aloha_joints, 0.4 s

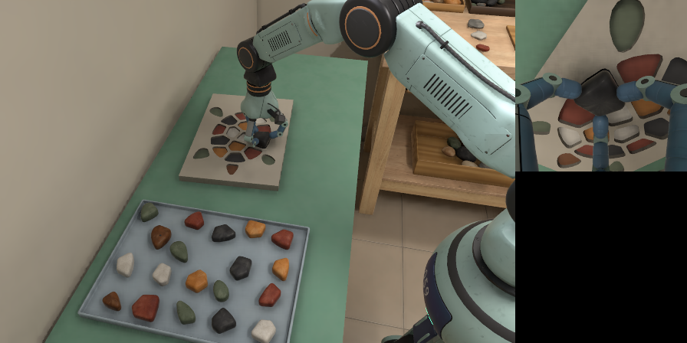R joints 40 58 67 2 53 -51, 481 -419 33, -1 0 -100, 99 16 -1, 39, tips 0 -31 134, 23 13 132, -22 12 132. Torso joints 322. Base. Camera 382 474 765, 9 -72 -69, -99 -11 -1
[0.706, 1.004, 1.161, 0.041, 0.932, -0.889, 0.28, 0.000, -0.031, 0.134, 0.023, 0.013, 0.132, -0.022, 0.012, 0.132, 0.322, 0.000, 0.000, 0.000]

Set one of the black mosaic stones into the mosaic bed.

[0.707, 1.020, 1.157, 0.042, 0.919, -0.890, 0.17, 0.000, -0.022, 0.130, 0.011, 0.007, 0.125, -0.011, 0.006, 0.125, 0.322, 0.000, 0.000, 0.000]
